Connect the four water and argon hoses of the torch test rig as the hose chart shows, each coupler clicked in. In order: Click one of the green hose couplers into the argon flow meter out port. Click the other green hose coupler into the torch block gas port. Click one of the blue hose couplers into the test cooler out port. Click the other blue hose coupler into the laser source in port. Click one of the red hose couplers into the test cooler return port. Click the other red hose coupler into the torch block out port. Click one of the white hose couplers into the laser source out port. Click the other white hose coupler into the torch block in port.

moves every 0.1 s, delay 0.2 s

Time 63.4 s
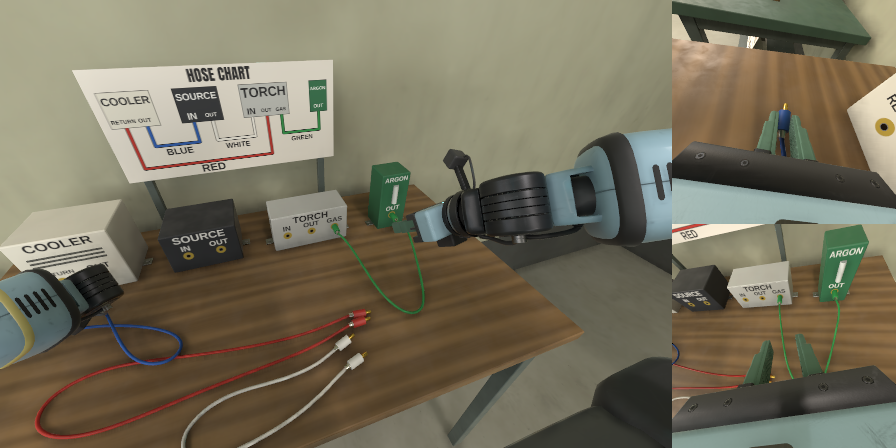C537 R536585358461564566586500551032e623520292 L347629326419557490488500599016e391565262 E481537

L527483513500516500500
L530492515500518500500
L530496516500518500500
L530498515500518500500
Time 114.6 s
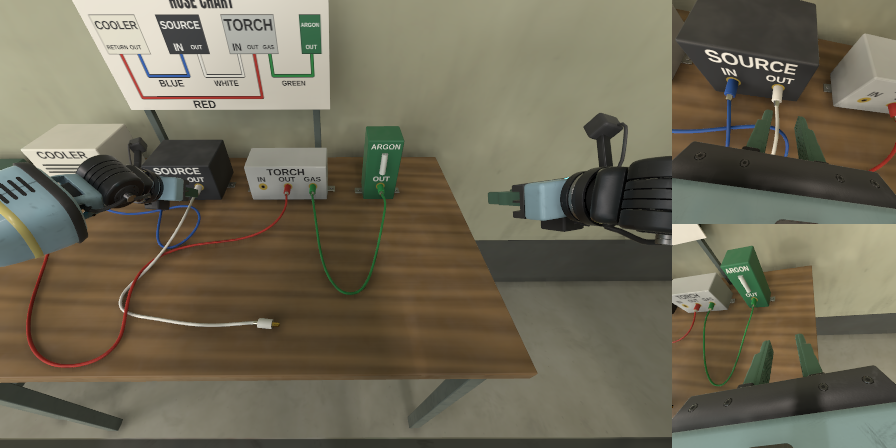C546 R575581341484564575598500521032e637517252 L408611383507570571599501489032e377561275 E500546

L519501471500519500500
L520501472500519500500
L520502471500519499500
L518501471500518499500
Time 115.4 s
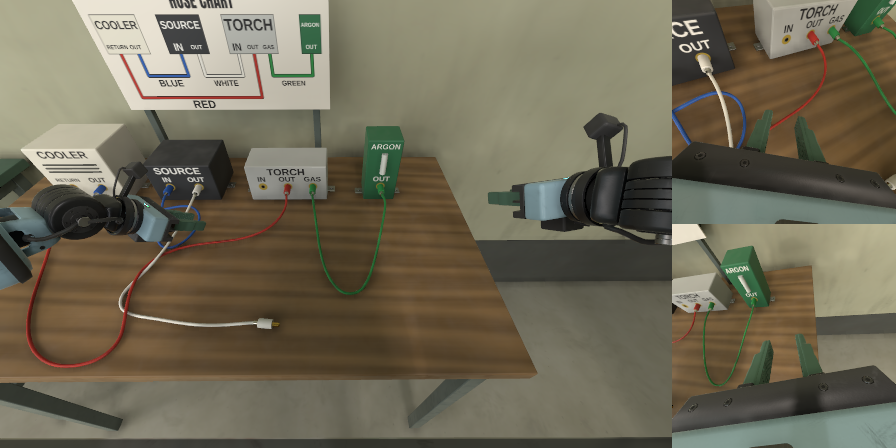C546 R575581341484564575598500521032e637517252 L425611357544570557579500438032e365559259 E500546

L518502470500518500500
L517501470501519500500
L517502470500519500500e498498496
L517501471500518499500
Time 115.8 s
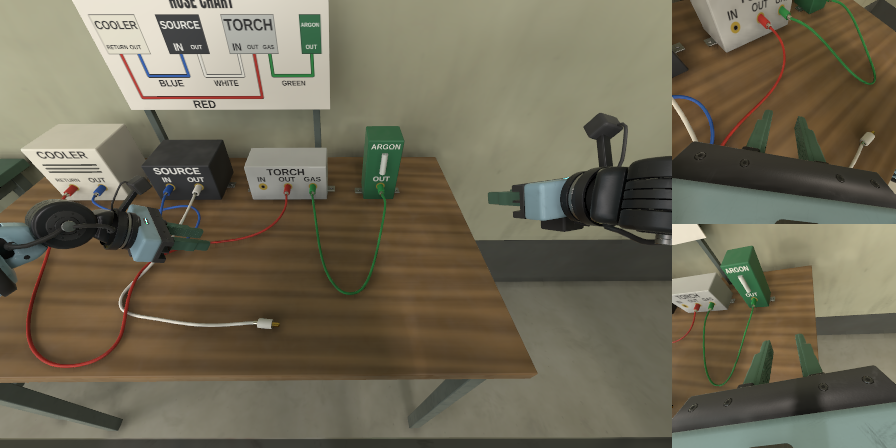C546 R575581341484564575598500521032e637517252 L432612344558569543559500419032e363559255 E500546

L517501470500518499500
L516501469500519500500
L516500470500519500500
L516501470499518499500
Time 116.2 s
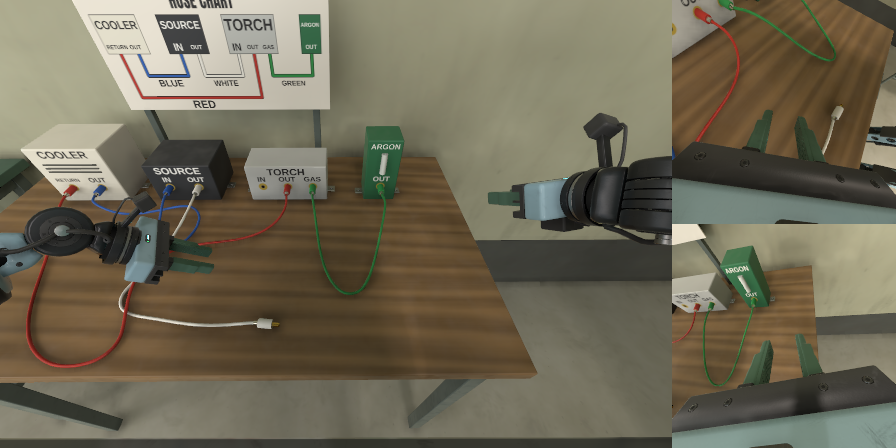C546 R575581341484564575598500521032e637517252 L440612331569568525534501406032e362559252 E500546

L516502470499518499500
L516502470500518500500
L517506471500517500500
L517510475500515499500
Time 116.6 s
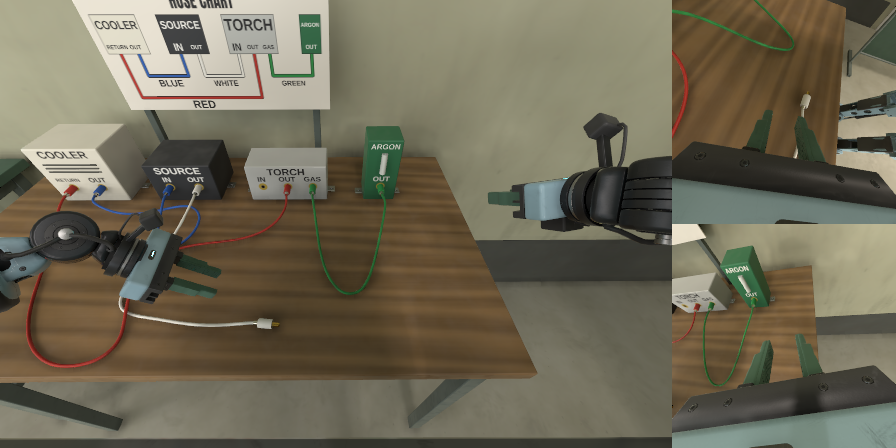C546 R575581341484564575598500521032e637517252 L447613318573568505507500400032e363560253 E500546

L514514485499509499500
L509515494
L505510499
hold
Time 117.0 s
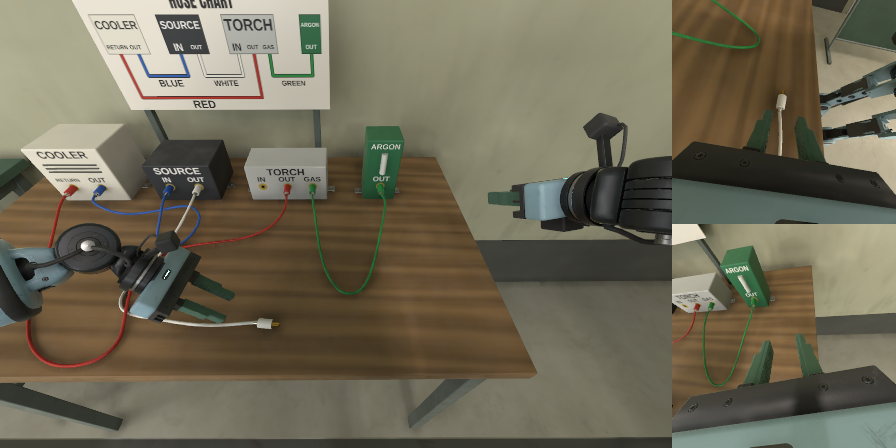C546 R575581341484564575598500521032e637517252 L453617309574567492489500401032e364563255 E500546

hold
hold
L507504500
L515509500
L522514499e509507514
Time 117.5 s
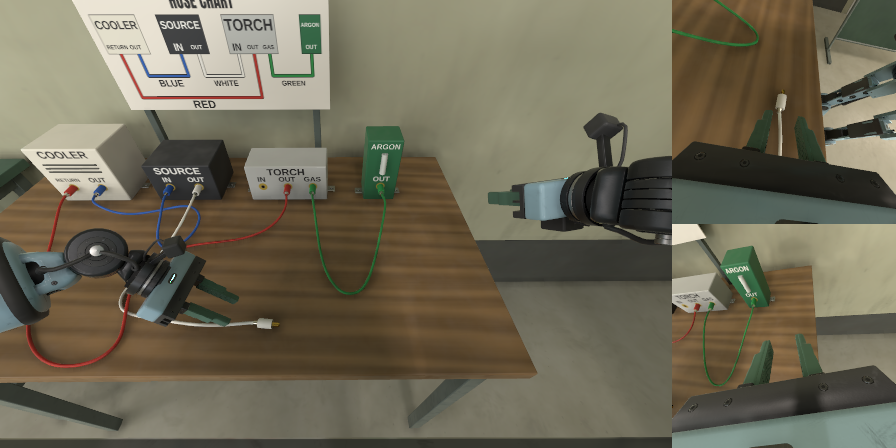C546 R575581341484564575598500521032e637517252 L454619309574567492490500401032e365565256 E500546

L524516500
L520516500501500500500
L514515499
L509514499
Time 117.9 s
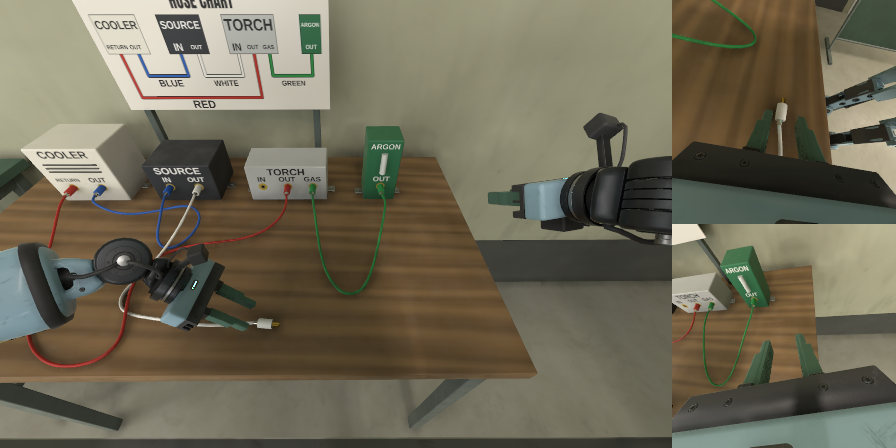C546 R575581341484564575598500521032e637517252 L463625309574567492490500401032e369568261 E500546

L506513499
L503508499
hold
hold
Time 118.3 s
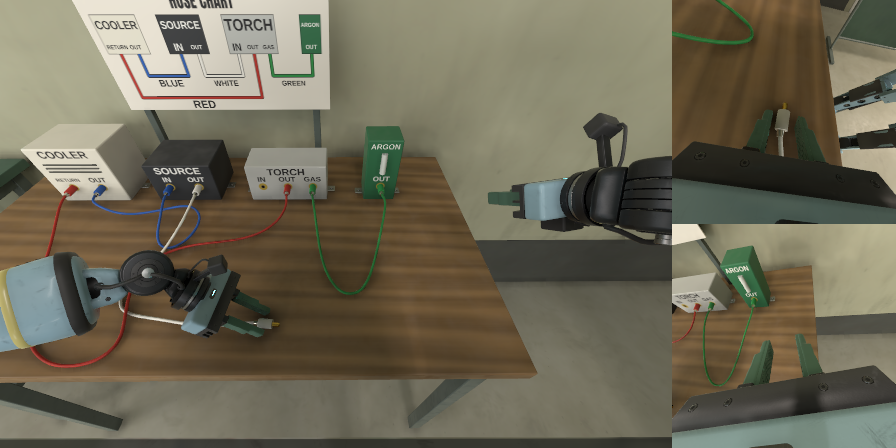C546 R575581341484564575598500521032e637517252 L467631309573567492489500401032e371572264 E500546

L500500500500500500468
hold
hold
hold
hold
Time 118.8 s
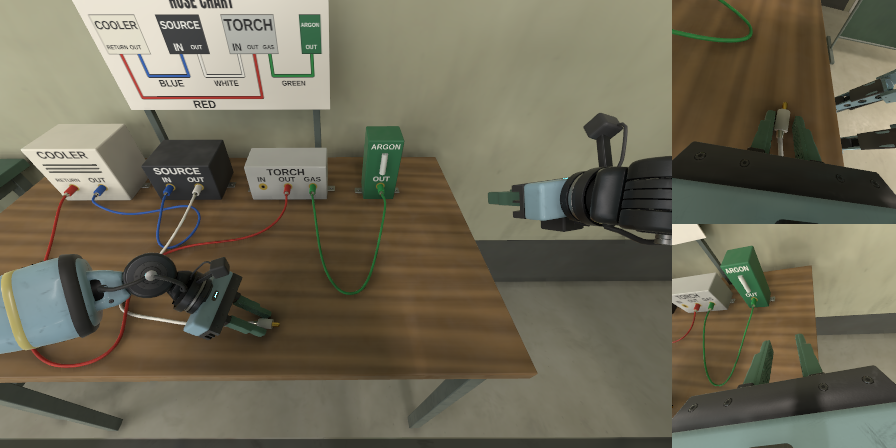C546 R575581341484564575598500521032e637517252 L468632309573567492489500401018e372572264 E500546

hold
L500490500
L500479501
L499467505500497500500
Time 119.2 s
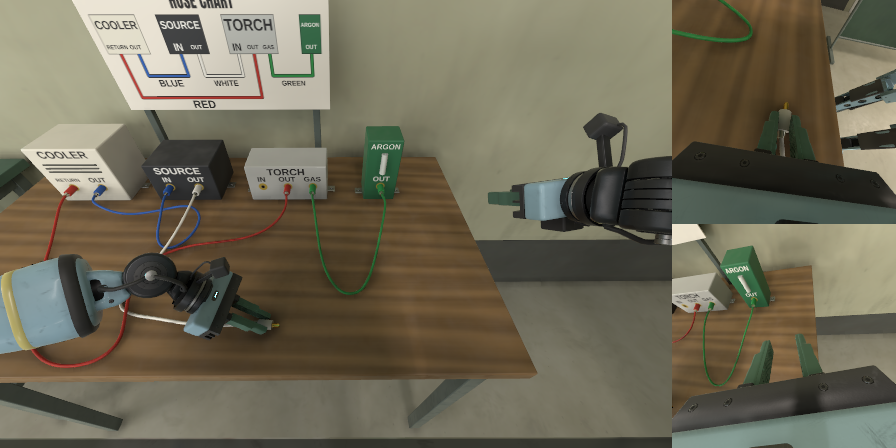C546 R575581341484564575598500521032e637517252 L468631308573567492489500401016e372572264 E500546

L499460510500493500500
L497465519500488500500
L497476525499484499500e496486500
L496486529500481499500
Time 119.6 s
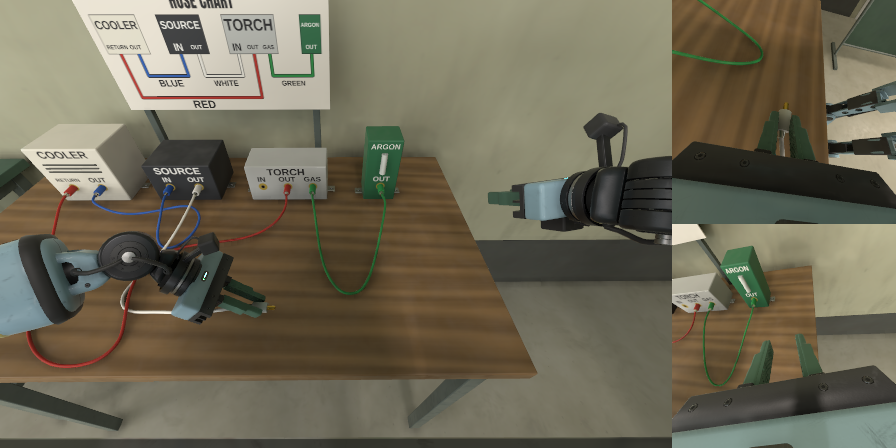C546 R575581341484564575598500521032e637517252 L467617312574568498497501400016e369567263 E500546

L495492529500481499500
L495495528500481499500
L495496528501481499500
L495496528501481499500
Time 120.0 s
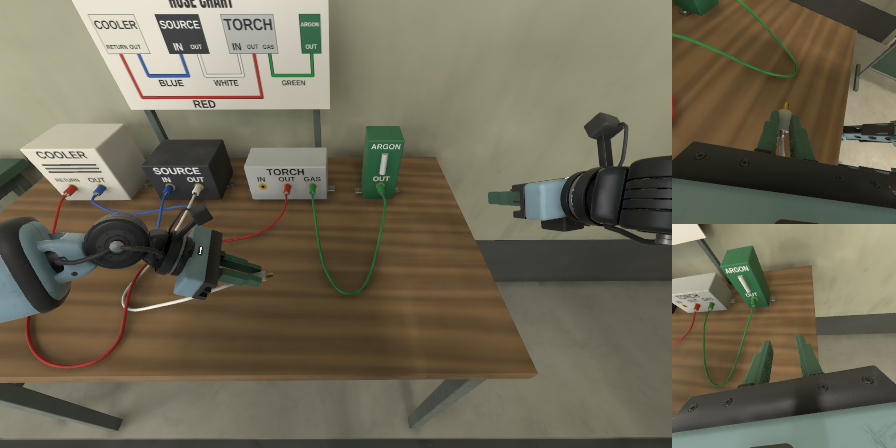C546 R575581341484564575598500521032e637517252 L465611324572567518524499403016e368562263 E500546

L494497528500481499500
L493497528500481499500
L494498528500481500500
L494498528500481500500
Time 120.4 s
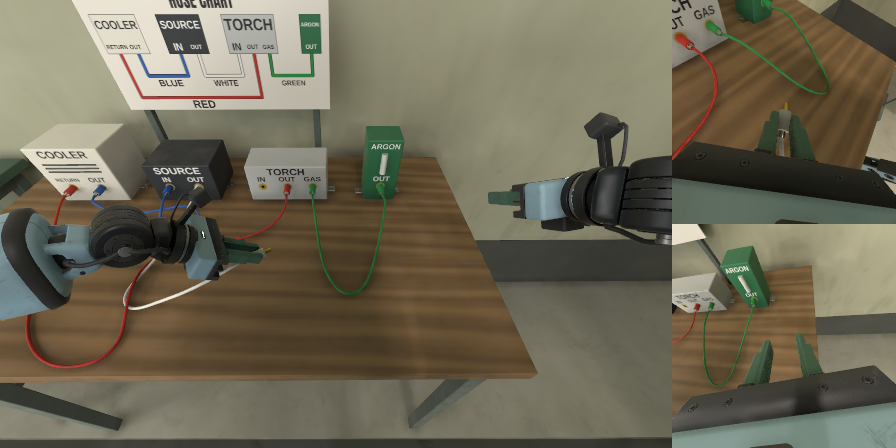C546 R575581341484564575598500521032e637517252 L462610336565566538551500414016e369561265 E500546

L493498528501481499500e507504509
L492499528501481499500e508505509
L492499528500481500500
L493500528500481500500
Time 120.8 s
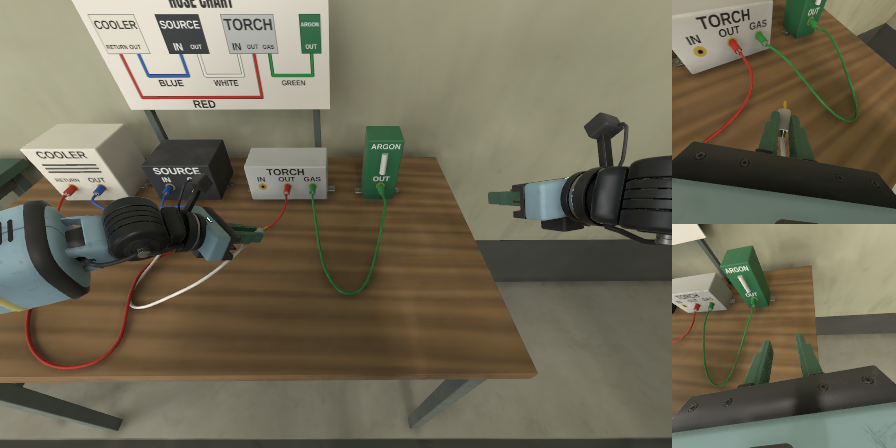C546 R575581341484564575598500521032e637517251 L459609349552565556573500432015e372563268 E500546

L492501527501481500500
L492500527501481500500
L492500527501481500500
L492501527501481500500e518507516
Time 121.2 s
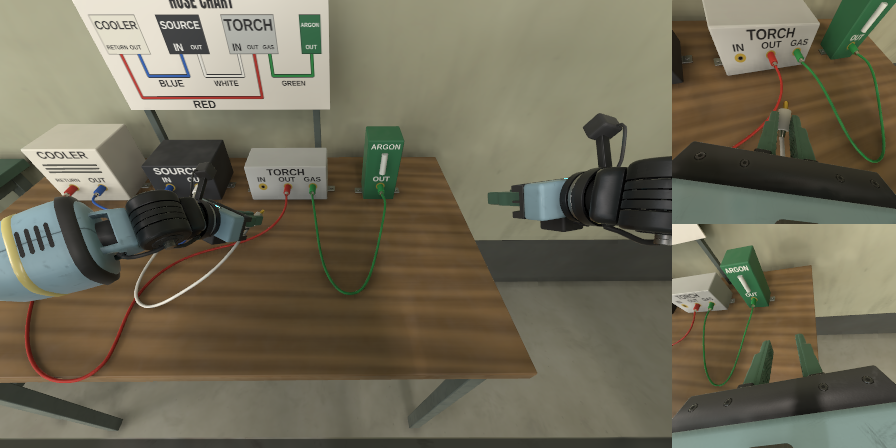C546 R575581341484564575598500521032e636517252 L456609361534564569589500455016e377567273 E500546

L491502528501481500500e520506517
L491504531500481500500e523507519
L492510533499482500500e527508520
L494519534498486500500
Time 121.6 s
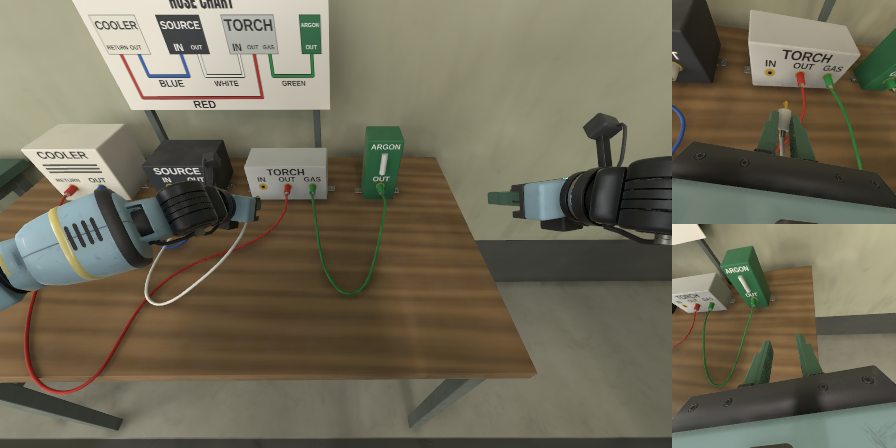C546 R575581341484564575598500521032e636517252 L452609373514564576598500482016e384571280 E500546

L496525532497492501500
L498525524497496501500
L499517515498499500500
L500509507
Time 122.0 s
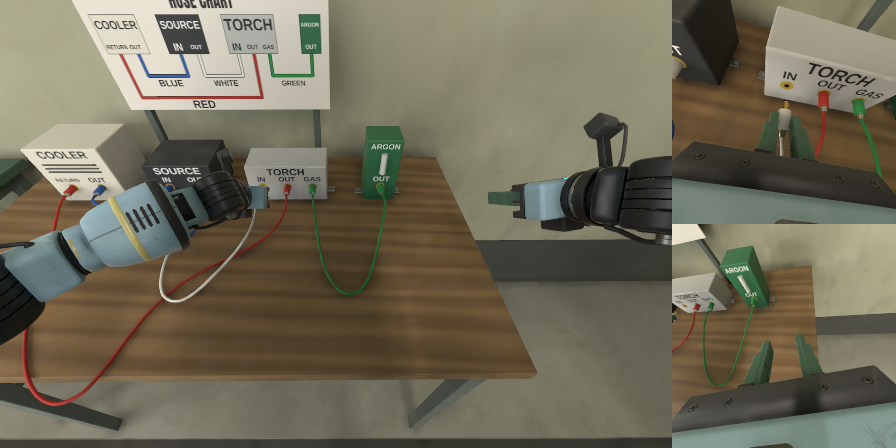C546 R575581341484564575598500521032e636517252 L450618387500567575600500500016e397574288 E500546

L500503502
hold
L500500500499500500500
hold
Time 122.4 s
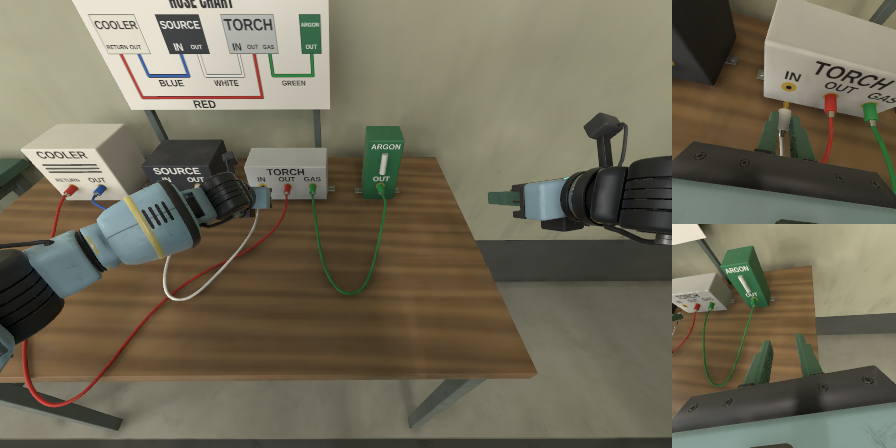C546 R575581341484564575598500521032e637517252 L450621390500567574600500501016e401576290 E500546

L500500500
L500500501
L500500506498500500500
L500499512495500500500
L500498514495500500500
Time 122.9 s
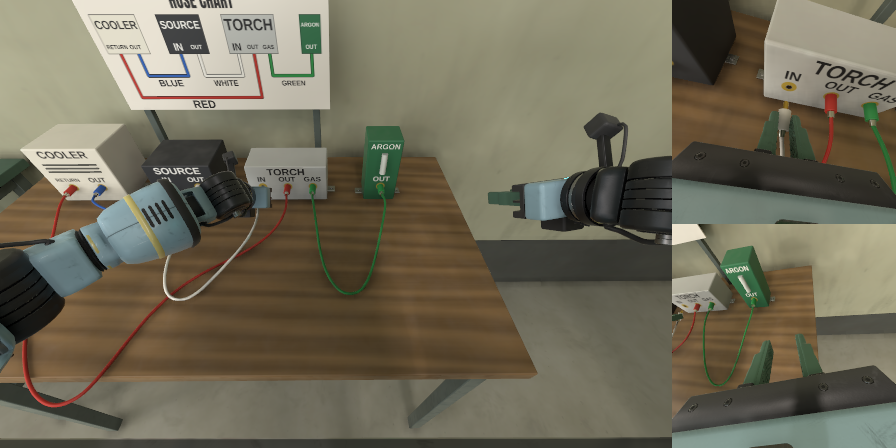C546 R575581341484564575598500521032e637517252 L450621390500568573600500501016e401576290 E500546

L500499513497500500500
L499500511
L499500511
L500500511500500501500
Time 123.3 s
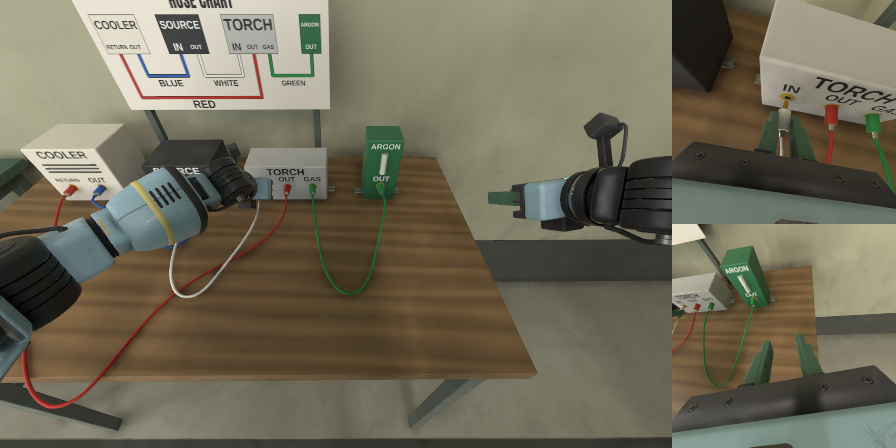C546 R575581341484564575598500521032e636517252 L450621395500572569600499501016e406574293 E500546

L499500512500499501500
L498500513
L498500515
L498500514
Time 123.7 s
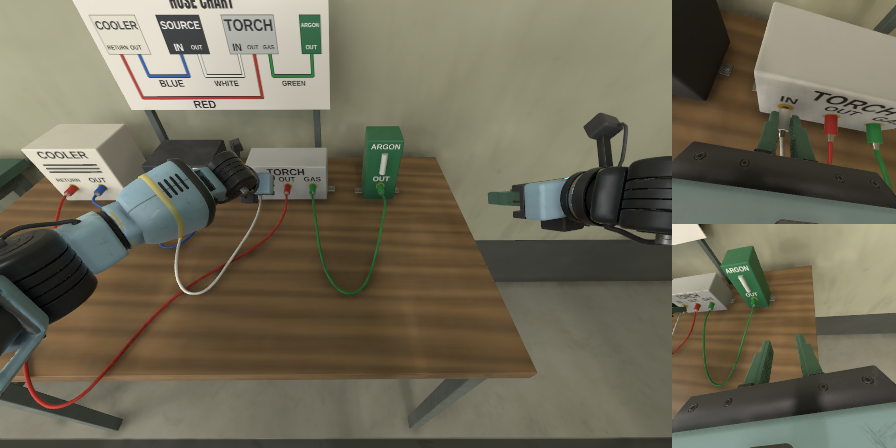C546 R575581341484564575598500521032e636517252 L450621399500573568600500500016e410573296 E500546

hold
L498500506
L498500502
L499499499
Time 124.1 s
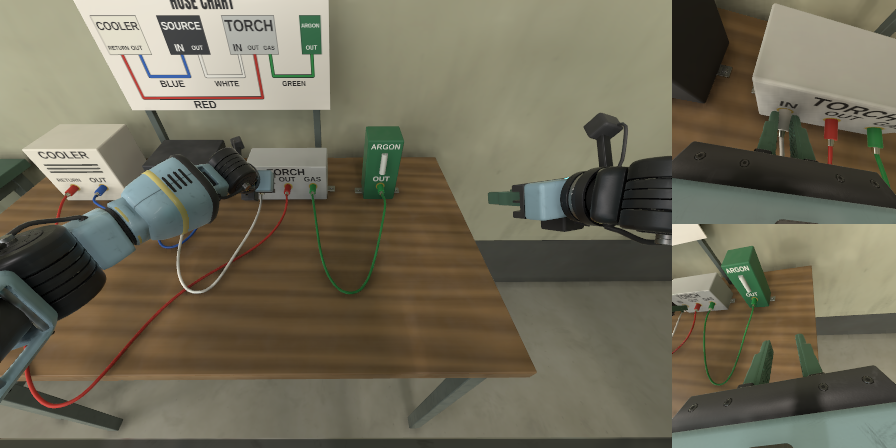C546 R575581341484564575598500521032e636517252 L450621401500574567600500500016e413572297 E500546

L499499498
L499499498
hold
hold
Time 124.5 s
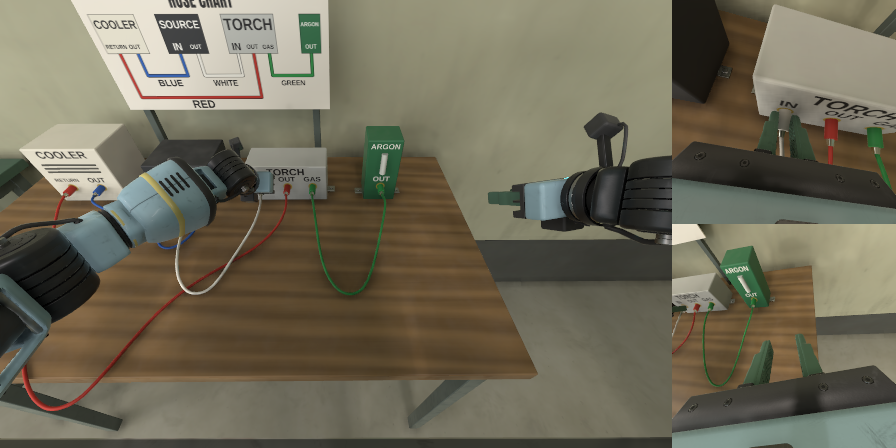C546 R575581341484564575598500521032e637517251 L450621399500573568600500500016e411573295 E500546

L499500499500500500516
L500500499
hold
L500501500
hold
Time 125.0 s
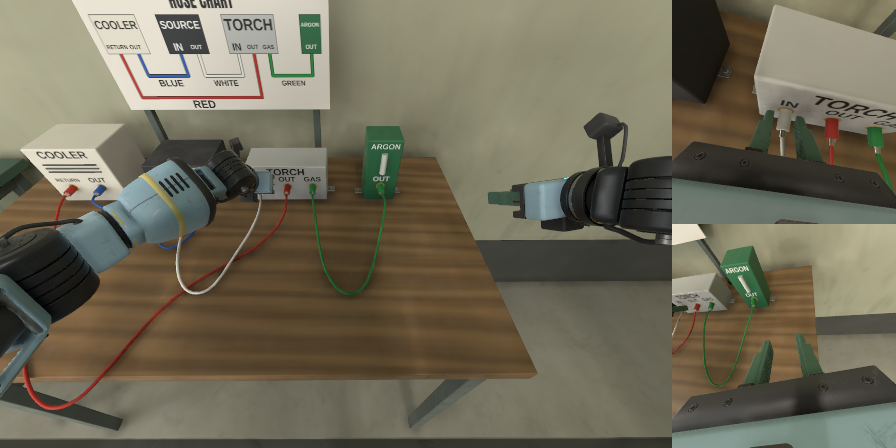C546 R575581341484564575598500521032e637517252 L450621400500573568600500500032e411573295 E500546

hold
hold
hold
L500494494
L500487486
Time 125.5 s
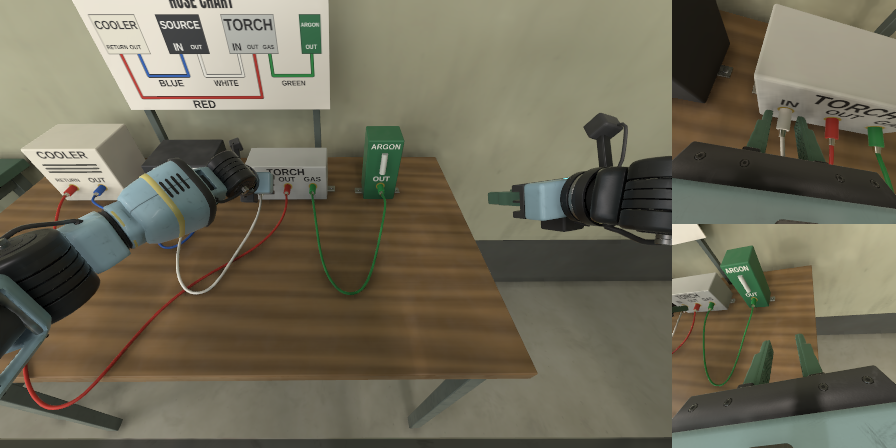C546 R575581341484564575598500521032e637517252 L450621399500573568600500500032e411573295 E500546

L498479477
L496474470500500500516e470488489
L491469467501501500500
L485468465501502500526
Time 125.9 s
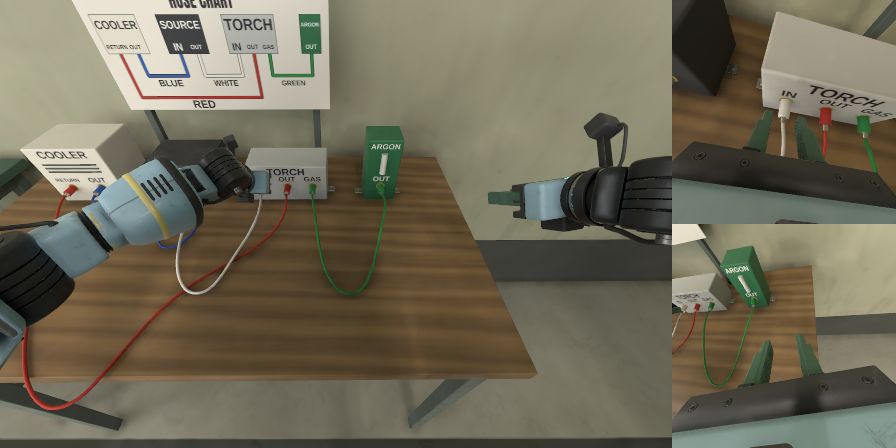C546 R575581341484564575598500521032e637517252 L449615392500573569600500500032e404572293 E500546

L480470465501503500500
L476470467501504500517
L474471468501504499500
L474471467501504499517
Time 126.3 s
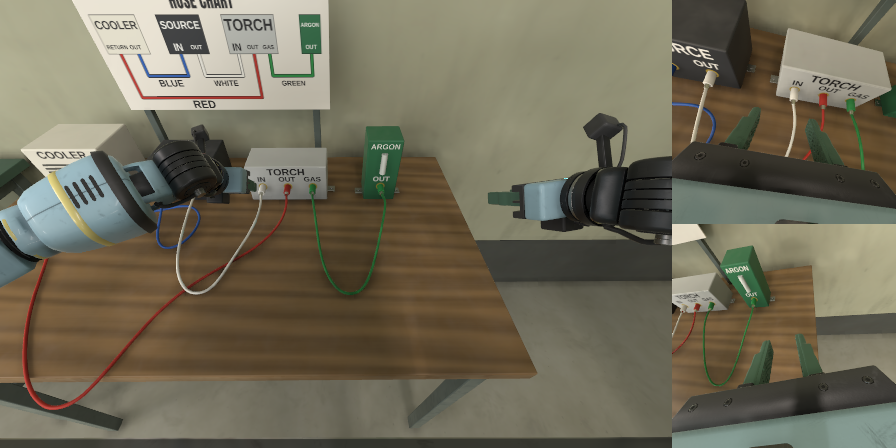C546 R575581341484564575598500521032e637517252 L442601377502571571600500497070e389566285 E500546

L474473466502504500500
L473475466502504500517
L472476465502504500500
L471478464502505500500
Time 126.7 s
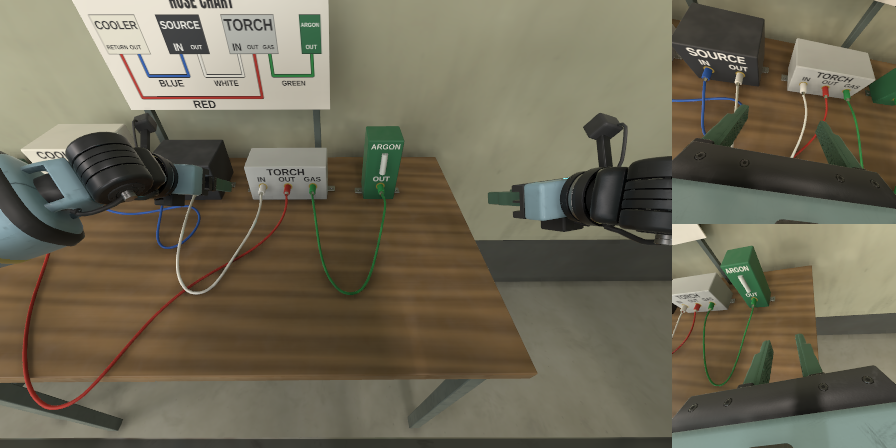C546 R575581341484564575598500521032e637517252 L431589363506569572600500491102e374561271 E500546

L471481463502505500500
L471482463502504499500
L473484465501504499500
L476486469501504500500
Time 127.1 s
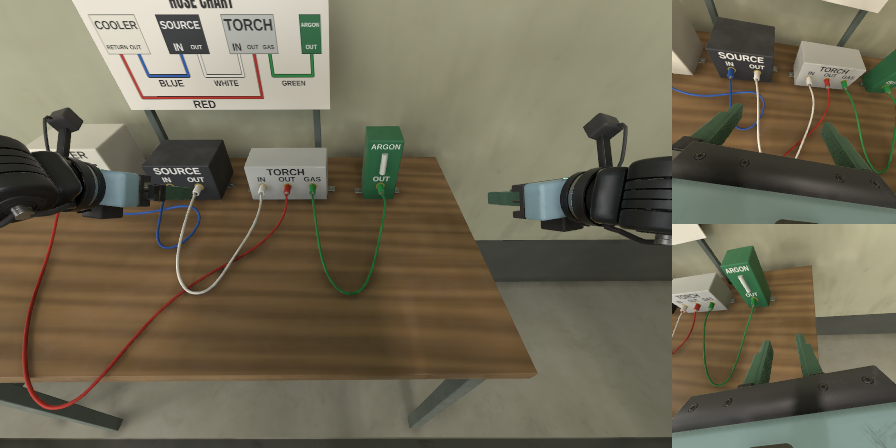C546 R575581341484564575598500521032e637517252 L418580347511566574599500485110e362554252 E500546

L482490477501503500500
L488493486501502499500
L494497494
L498499498
